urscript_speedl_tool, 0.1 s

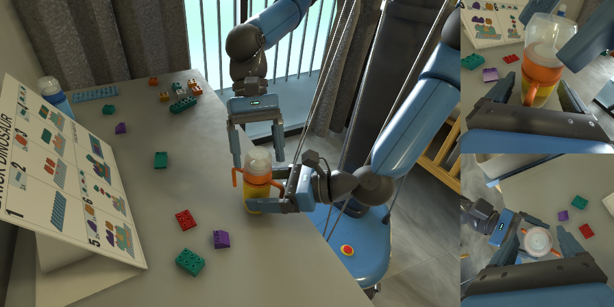R 50 387 444, 11 81 -58, -98 0 -19, 76. L 54 476 447, -89 34 30, 32 0 95, 86. Base. Camera 533, -1 64 77, 100 2 0

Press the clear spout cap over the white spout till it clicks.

speedl(in_tool([0.031, -0.007, -0.144, 0.00, 0.00, 0.00]), a=5) # right
rq_move(48) # right
speedl(in_tool([-0.015, 0.002, -0.139, 0.00, 0.00, 0.00]), a=5) # left
rq_move(21) # left
set_base([0.000, 0.000, 0.00])
